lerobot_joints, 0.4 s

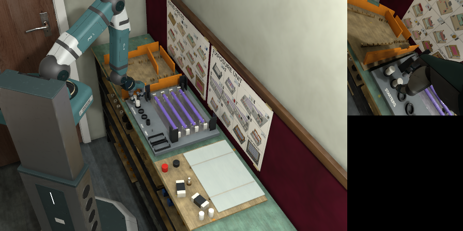R joints 26 55 133 -44 0, 426 -163 895, -1 1 -100, 90 -44 -1, 16, tips 15 25 124, 15 68 126, 7 43 74. Torso joints 811. Base. Camera -989 -807 2225, 70 22 -68, 31 -95 0
{"j1.pos": 26.1, "j2.pos": 54.6, "j3.pos": 133.0, "j4.pos": -44.2, "j5.pos": 0.3, "grip.pos": 16, "thumb_x.pos": 15.2, "thumb_y.pos": 25.1, "thumb_z.pos": 124.5, "index_x.pos": 15.2, "index_y.pos": 68.3, "index_z.pos": 125.6, "middle_x.pos": 6.7, "middle_y.pos": 43.4, "middle_z.pos": 73.6, "t1.pos": 811.2, "forward.pos": 0.0, "left.pos": 0.0, "turn_left.pos": 0.0}

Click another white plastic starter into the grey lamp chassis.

{"j1.pos": 26.1, "j2.pos": 54.7, "j3.pos": 133.0, "j4.pos": -44.3, "j5.pos": 0.4, "grip.pos": 3, "thumb_x.pos": 15.3, "thumb_y.pos": 33.5, "thumb_z.pos": 124.5, "index_x.pos": 16.2, "index_y.pos": 57.6, "index_z.pos": 125.8, "middle_x.pos": 6.6, "middle_y.pos": 43.5, "middle_z.pos": 73.8, "t1.pos": 811.2, "forward.pos": 0.0, "left.pos": 0.0, "turn_left.pos": 0.0}
